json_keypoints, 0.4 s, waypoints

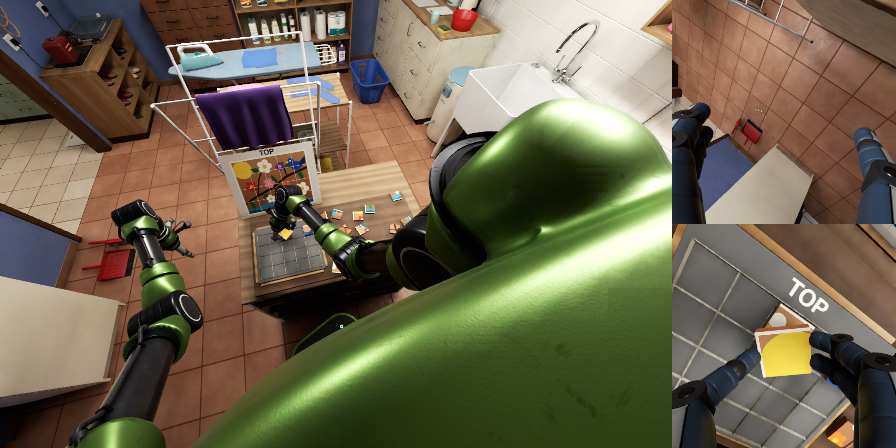R 569 -124 82, 11 -2 -99, 29 -96 5, 44, tips 0 -30 145, 12 31 147, -12 31 147. L 728 221 181, 48 0 -88, -88 0 -48, 126, tips 0 75 145, 12 -74 147, -12 -74 147. Base. Head -37 61. Camera 88 -39 955, 38 -29 -88, -60 -80 0
{"right": {"points": [555.6, -122.3, 201.0, 560.1, -93.9, 80.2, 578.5, -154.6, 83.3], "thumb": [0.0, -29.9, 145.1], "index": [11.5, 30.6, 146.8], "middle": [-11.5, 30.8, 146.5]}, "left": {"points": [670.5, 220.5, 286.8, 663.6, 220.6, 146.5, 792.0, 220.5, 216.2], "thumb": [0.0, 75.2, 145.4], "index": [11.5, -74.1, 146.5], "middle": [-11.5, -74.1, 146.5]}, "base": [0.0, 0.0, 0.000], "head": [-0.641, 1.069]}

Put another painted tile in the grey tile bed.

{"right": {"points": [616.7, -34.0, 186.6, 625.3, -10.9, 66.6, 608.5, -57.0, 66.6], "thumb": [0.0, -22.4, 143.5], "index": [11.5, 22.8, 145.6], "middle": [-11.5, 24.1, 145.5]}, "left": {"points": [670.1, 221.2, 286.8, 663.4, 221.2, 146.4, 791.7, 221.1, 216.3]}, "base": [-0.1, -0.1, 0.000], "head": [-0.640, 1.068]}
